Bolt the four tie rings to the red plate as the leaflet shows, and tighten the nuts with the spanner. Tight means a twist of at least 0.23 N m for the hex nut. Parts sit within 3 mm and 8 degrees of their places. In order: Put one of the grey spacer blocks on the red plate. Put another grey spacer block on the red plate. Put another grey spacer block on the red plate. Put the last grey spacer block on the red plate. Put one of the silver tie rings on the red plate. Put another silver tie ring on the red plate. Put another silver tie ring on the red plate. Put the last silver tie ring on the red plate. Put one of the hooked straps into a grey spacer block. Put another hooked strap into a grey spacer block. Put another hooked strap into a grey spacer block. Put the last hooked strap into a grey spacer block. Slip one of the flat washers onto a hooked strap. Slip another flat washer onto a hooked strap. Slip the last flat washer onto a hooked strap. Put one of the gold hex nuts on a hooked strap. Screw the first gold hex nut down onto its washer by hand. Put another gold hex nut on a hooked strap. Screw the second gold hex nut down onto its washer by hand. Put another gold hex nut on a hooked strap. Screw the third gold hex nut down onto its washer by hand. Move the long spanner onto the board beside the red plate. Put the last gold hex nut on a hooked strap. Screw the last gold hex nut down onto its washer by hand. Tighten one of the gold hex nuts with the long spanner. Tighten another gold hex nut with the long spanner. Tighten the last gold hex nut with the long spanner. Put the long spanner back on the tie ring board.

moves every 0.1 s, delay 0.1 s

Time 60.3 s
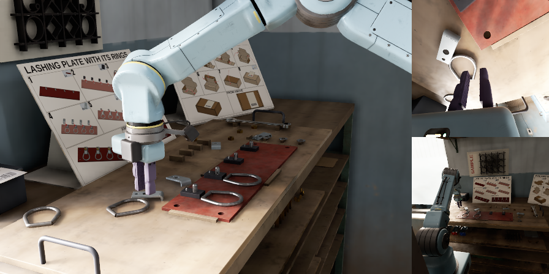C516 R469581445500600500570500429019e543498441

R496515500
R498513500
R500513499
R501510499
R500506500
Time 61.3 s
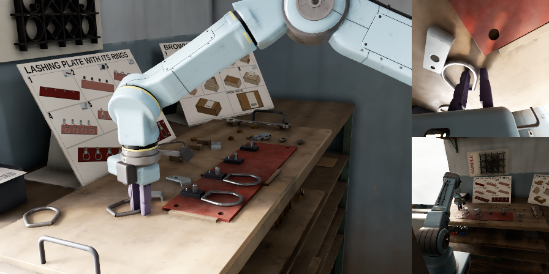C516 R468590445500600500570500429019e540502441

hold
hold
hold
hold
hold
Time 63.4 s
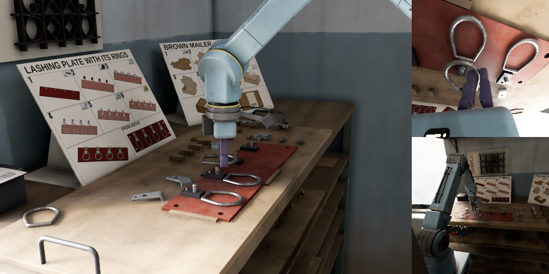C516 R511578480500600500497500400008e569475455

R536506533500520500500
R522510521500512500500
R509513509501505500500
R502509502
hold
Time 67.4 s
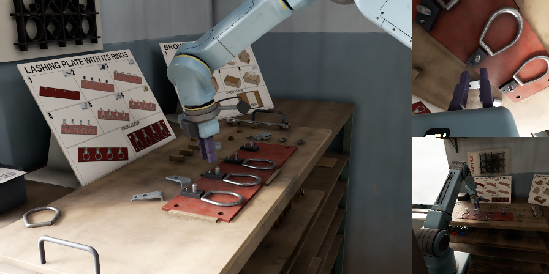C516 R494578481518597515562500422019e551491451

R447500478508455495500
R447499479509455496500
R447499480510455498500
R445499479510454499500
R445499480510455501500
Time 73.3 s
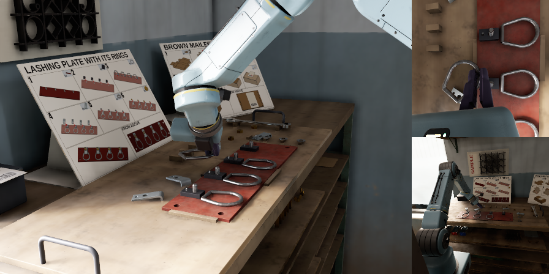C516 R507578497524578558592500461006e552485442

R553500532500529500500e511499525
R553500533500529500500e511500525
R551500531500528499500e510502525
R549500530500528499500
R545502528500525500500
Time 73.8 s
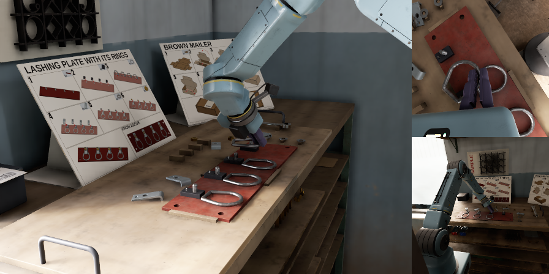C516 R536578514551578537559500419006e558486455

R538504524500521500500
R524508515500513500500
R510511506500506500500
R502508501
hold
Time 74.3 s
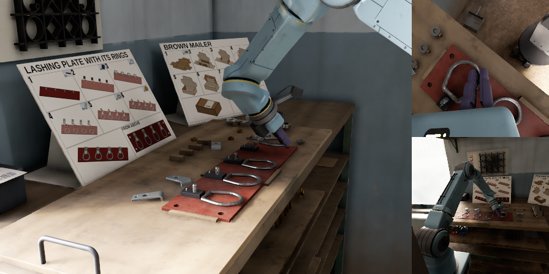C516 R547582520558578525540499408006e560489463

R500500500
hold
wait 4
R497504502500501500500
R495508503
R496511503500501499500
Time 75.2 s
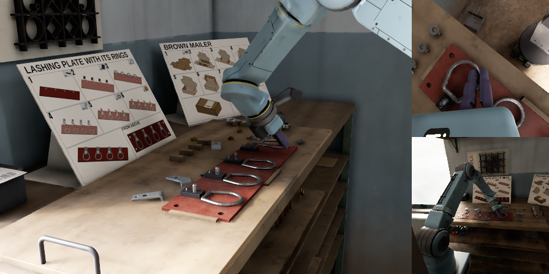C516 R546584521558578524539499408006e559491464

R498509501
R500508500
R500506500
R500504500
hold
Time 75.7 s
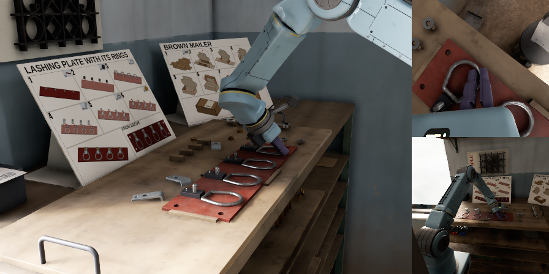C516 R546587522559577524539499408006e557494465

hold
R500500500500500500510
hold
hold
hold
hold
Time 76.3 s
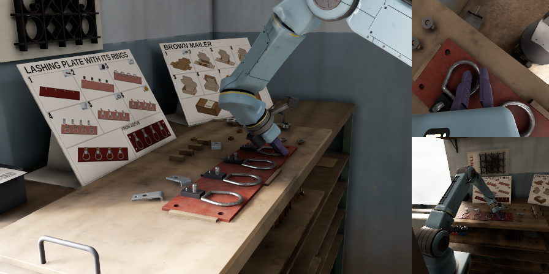C516 R546587522558577524539499408016e557494465

hold
R501498499
R501496498
R499487500500499501500
R495480504499495502519
R483481514496484506500
R469489524492472511500
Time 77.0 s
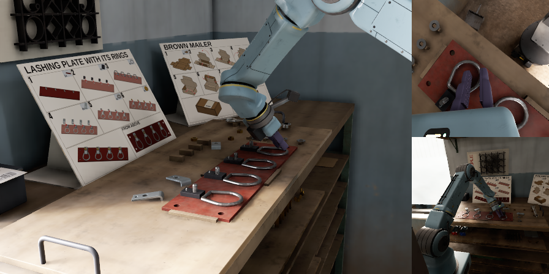C516 R544581522555579527545499410019e561489464

R460495532489465513500
R458498534488463512500
R459500533487464510500
R463501530487467508500
R467501527487470506500
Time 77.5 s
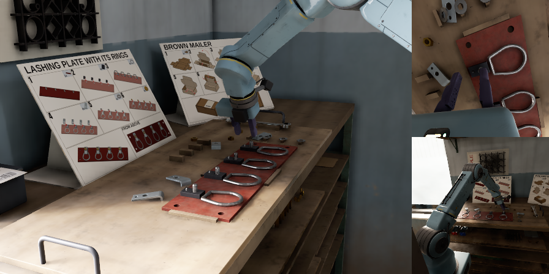C516 R524579539517593531589499455035e570494478

R470501525488473504500
R474502521490477503500
R482506514493485502500
R491508508496492501500
R496505503
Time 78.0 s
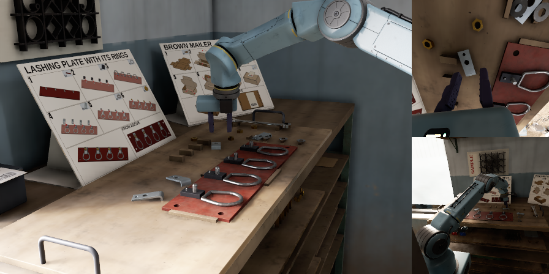C516 R511580550501598518600500494035e569511489

hold
R500500500500500500500
hold
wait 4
R497503496
R494507493
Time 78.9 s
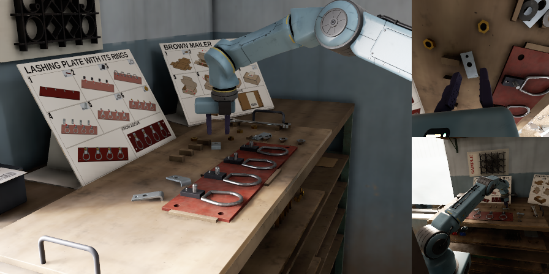C516 R510581551501598517600500495035e569512489

R494510494500499500500
R496512497
R498512498
R499510499
R500507500
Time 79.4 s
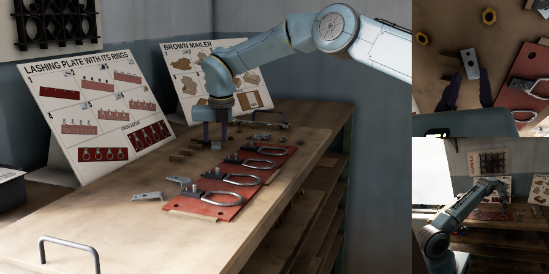C516 R508587548501599517600500496035e567514489

R500505500
R500503500
hold
hold
R500500500500500500465
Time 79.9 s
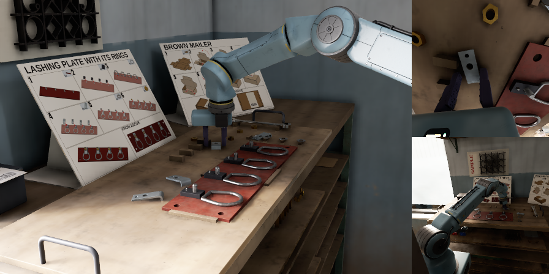C516 R508589548501599517600500496035e567515489

hold
hold
hold
hold
hold
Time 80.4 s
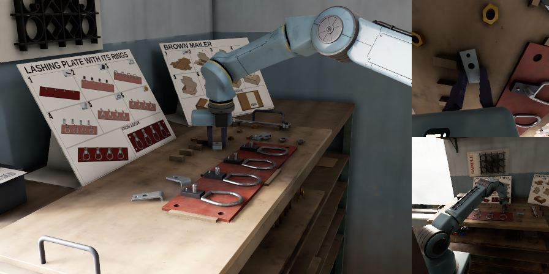C516 R508589548501598517600500496024e567515489

hold
hold
R500490500
R500479497500499500500
R500472485501493500500
R500474471502485500500
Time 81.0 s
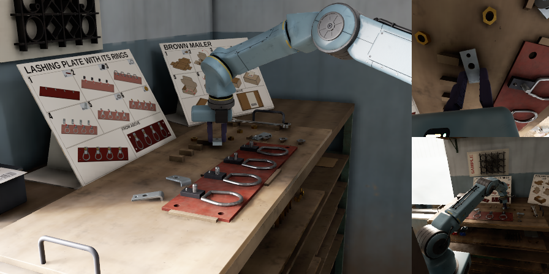C516 R508584548501598517600500497024e568512488

R499481458502478500500
R499492450502475501500
R499499447503474501500
R499499445503472501500
R498499444502472502500e514475487
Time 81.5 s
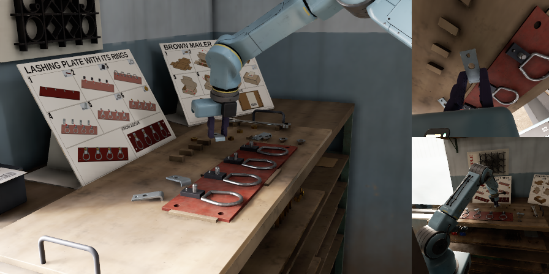C516 R507577523491597521591500540024e576487477

R499500445502473502500
R499500445502472502500
R497500444501472502500
R498501450501475502500
R499503458501479502500
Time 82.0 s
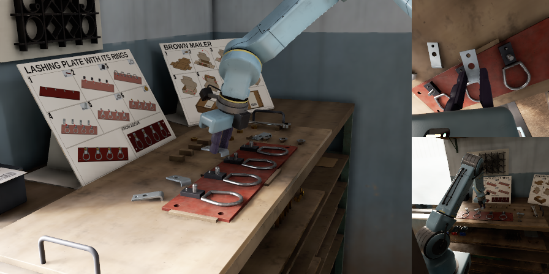C516 R506577496478596518563500578024e580478471

R499507473500487502500
R499509488500494501500
R499507496
R500503499500499500500
hold
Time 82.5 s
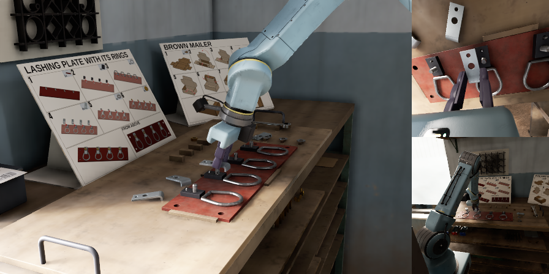C516 R505580483472595514544500590024e579477469

hold
hold
hold
hold
R502500505
R505501510500501501500
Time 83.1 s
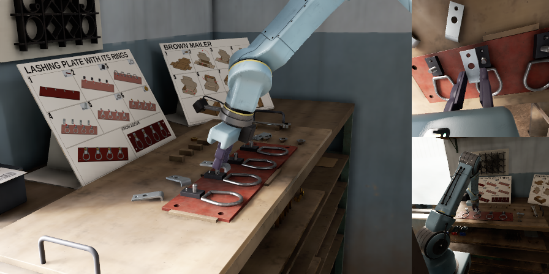C516 R505580484472595514544500590024e579477469

R506503511499501502500
R505504509
R502506505
R500508501
R500509500
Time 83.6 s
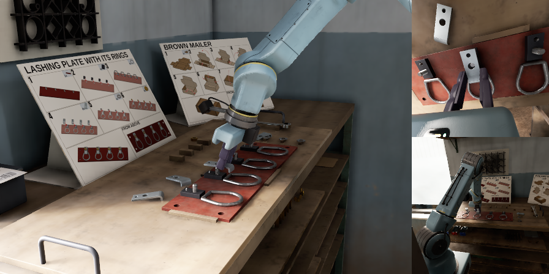C516 R507583487471595513545501589024e580478472

R501508500
R500507500
R500505500
R500502500
hold
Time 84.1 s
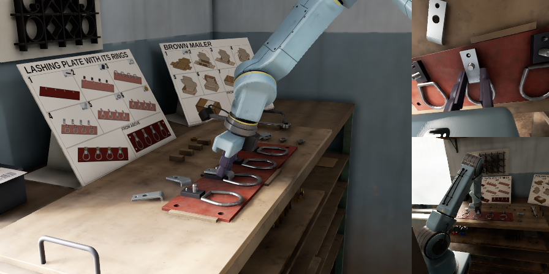C516 R507586487471595513545501589024e579480472

hold
R500500500500500500510
R500500500500500500509
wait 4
R500499501
R501496502500501500500
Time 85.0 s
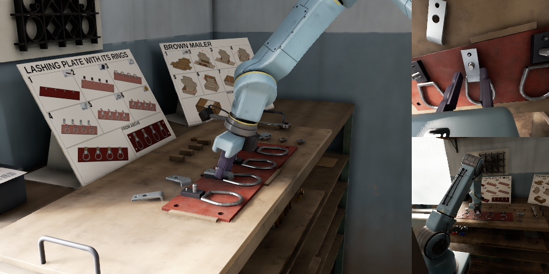C516 R507586487471595513545501589033e579480472

R500488501500503500500
R497482497500508500500
R491485491500522499500
R486492485499535498503
R482496481498542497500
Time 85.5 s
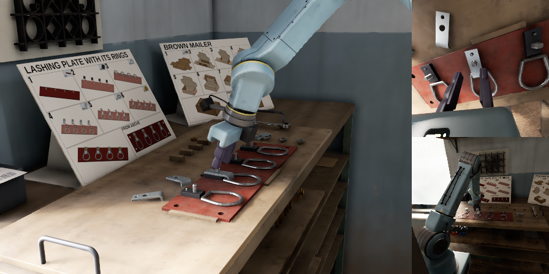C516 R505580485476595519564501576033e574476463

R482499481498544498500
R482500481498544498500
R481500480498543499500
R480500481498543500500
R480500480497544500500
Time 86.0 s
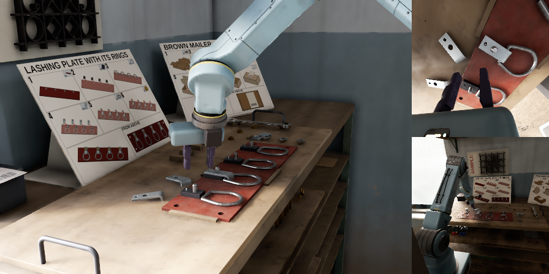C516 R495579475498597525600501505036e558482448

R480500481497543500500
R479500481498542501500
R478501481498543501500
R478501481498544502500
R477501482498543503500
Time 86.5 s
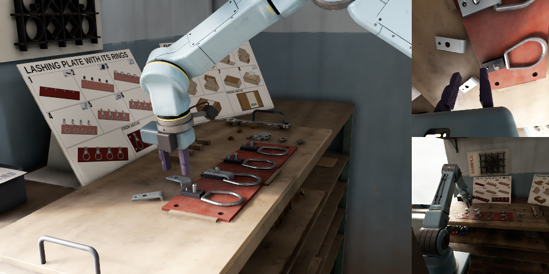C516 R483579465514598514572500430036e546493441

R477500482498543503500
R478501484499541503500
R480502486499538502500
R486506490499526502500
R493509495500513501500
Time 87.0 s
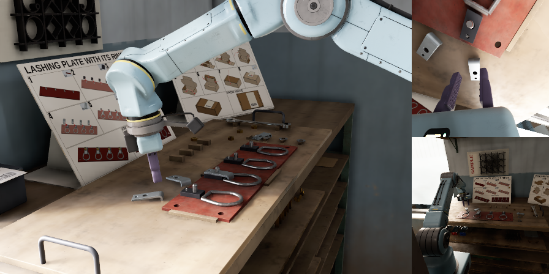C516 R471580456514599500505500400036e538504437

R498506498
R499502500500501500500
hold
hold
hold
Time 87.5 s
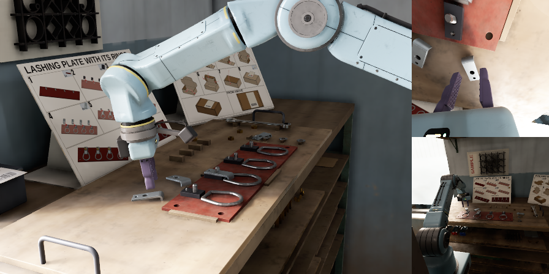C516 R470582456514599500498500400036e538505437

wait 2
R497504503
R494508505
R494511505
R497511503
R499511501
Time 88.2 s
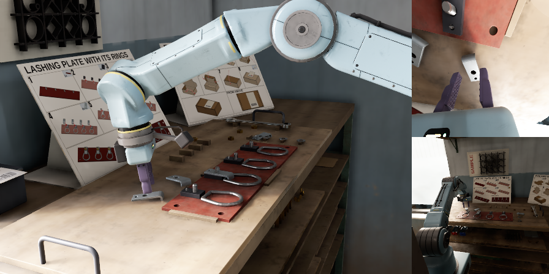C516 R468586458514599499498500400036e536510438

R499510500
R500507499
R500505500
hold
hold
